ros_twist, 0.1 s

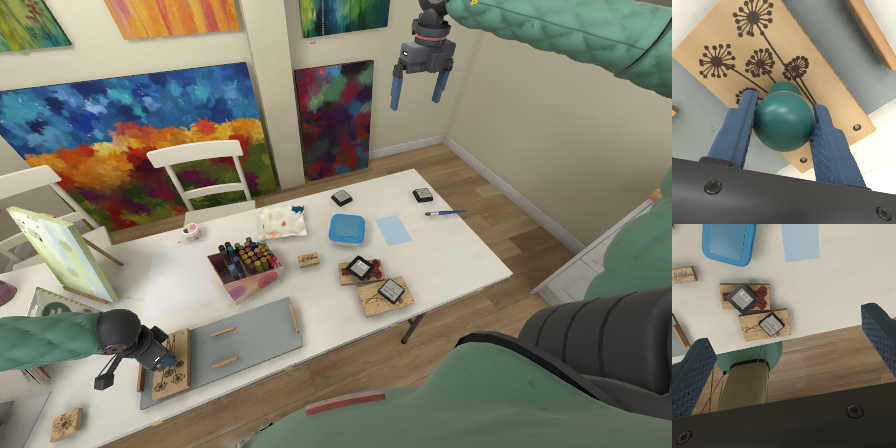R 672 -443 549, 0 0 -100, 0 -100 0, 110. L 462 338 74, 0 0 -100, 80 60 0, 39. Base. Camera 134 -29 831, 61 -23 -76, -35 -94 0

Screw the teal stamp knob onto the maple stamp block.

right_twist: {linear: {x: 0.000, y: 0.000, z: 0.000}, angular: {x: 0.00, y: 0.00, z: 0.00}}
right_gripper: {position: 0.110}
left_twist: {linear: {x: -0.002, y: -0.003, z: 0.000}, angular: {x: -0.02, y: 0.01, z: -0.03}}
left_gripper: {position: 0.052}
cmd_vel: {linear: {x: 0.000, y: 0.000}, angular: {z: 0.00}}
